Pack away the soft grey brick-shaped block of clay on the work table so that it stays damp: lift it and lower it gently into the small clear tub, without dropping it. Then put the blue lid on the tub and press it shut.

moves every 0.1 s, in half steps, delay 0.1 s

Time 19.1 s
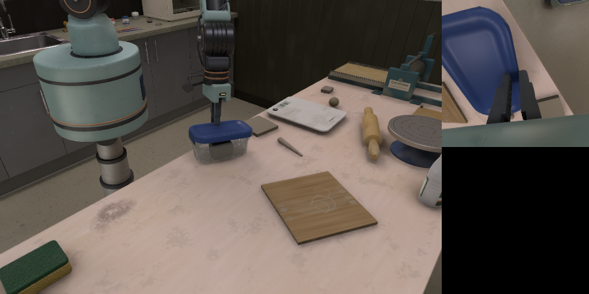C533 R499609438496599489463509592010e485482510

R492502488501500499500
R490502493506500497500
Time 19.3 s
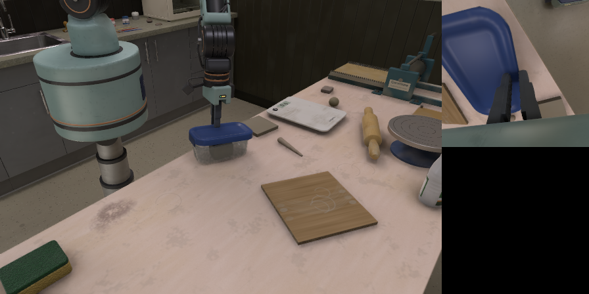C533 R499609437496599489463509592010e485483509

R494506497510500496500
R499510499514500495500
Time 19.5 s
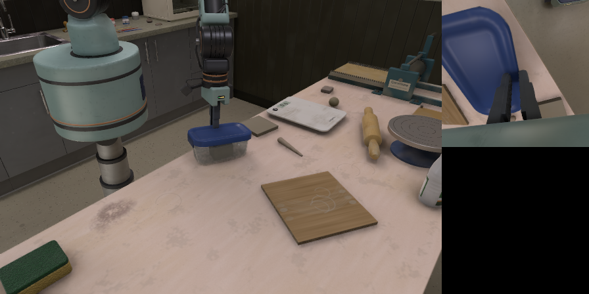C533 R498609436497600491463508592010e485483508

R500510500517500495500
R499508501514500495500
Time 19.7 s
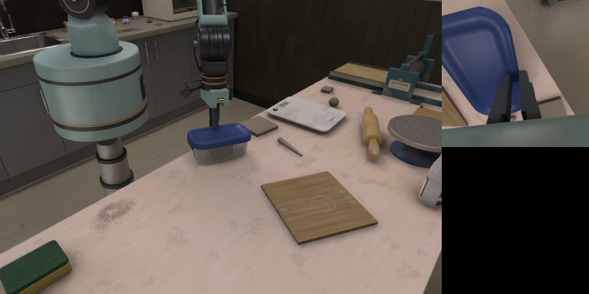C533 R498610436498600495463504593010e484483505

hold
hold
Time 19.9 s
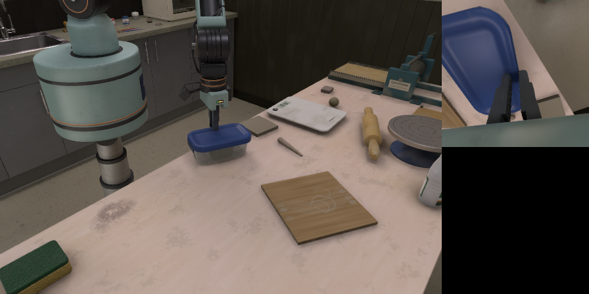C533 R498611436500600499463501593010e484483501

hold
hold
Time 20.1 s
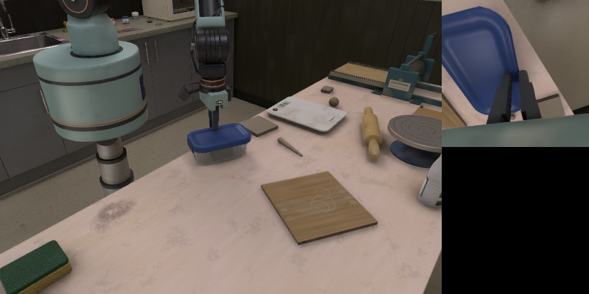C533 R498611436500600499463501593010e483483500

R500504500500500500510
R500504500500500500509
hold
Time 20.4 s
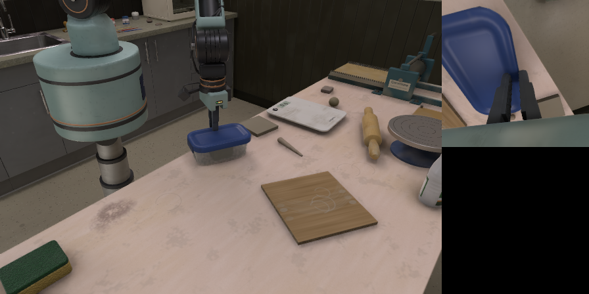C533 R498611436500600500463500593010e483483500

hold
hold
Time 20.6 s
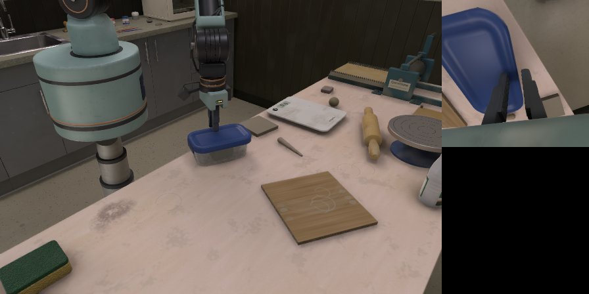C533 R498610436500600499463501593019e483482500

hold
R499500501
